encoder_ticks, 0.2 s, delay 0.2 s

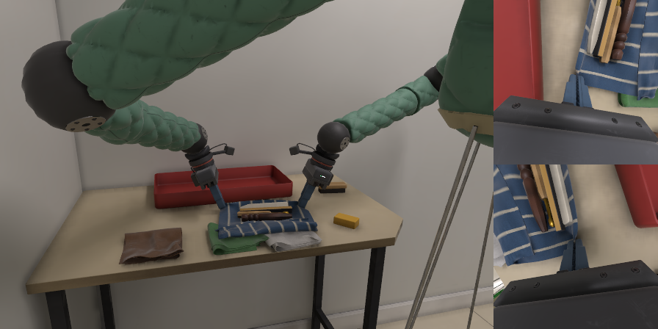R joints 55 41 -99 118 36 -59 37, 557 -36 29, 24 29 -93, 79 -61 1, 3. L joints 59 41 -88 91 88 -69 -81, 709 149 29, -24 -28 -93, -80 60 2, 2. Torso joints 866. Base. Camera -55 697 417, 73 -62 -28, -65 -76 0
2675,2517,926,3396,2460,1379,2474,3,2719,2511,1047,3083,3046,1267,1132,2,866,0,0,2048

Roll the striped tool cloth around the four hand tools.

2691,2522,923,3378,2495,1404,2424,0,2717,2508,1054,3073,3047,1276,1150,0,866,0,0,2048
